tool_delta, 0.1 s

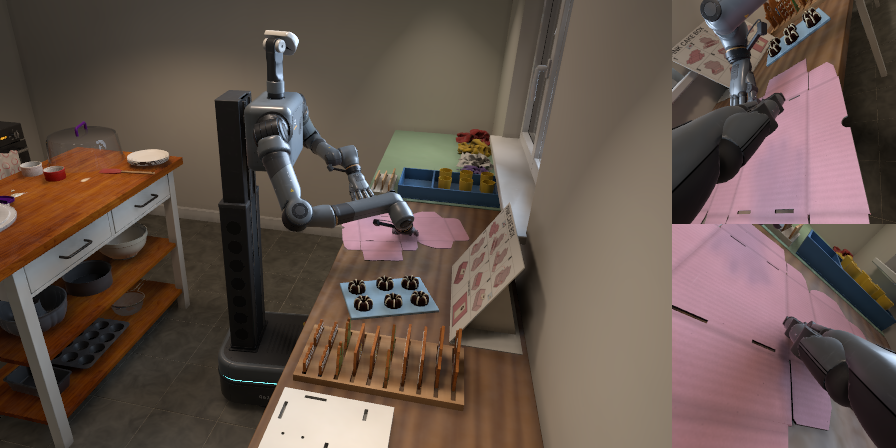R 261 901 1646, 4 100 2, 33 -3 94, 28, tips 58 103 74, 33 143 96, 6 152 102, -22 145 97. L 105 835 1886, 6 100 -7, -44 9 90, 29, tips 58 -103 74, 33 -143 97, 6 -153 101, -22 -144 97. Base. Camera 891, 1 44 90, 100 -2 0

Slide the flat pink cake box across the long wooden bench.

R500498503502501500498i500500501m500496505r500500500 L508497497502498483499i500500500m500500500r500500500 B500500500
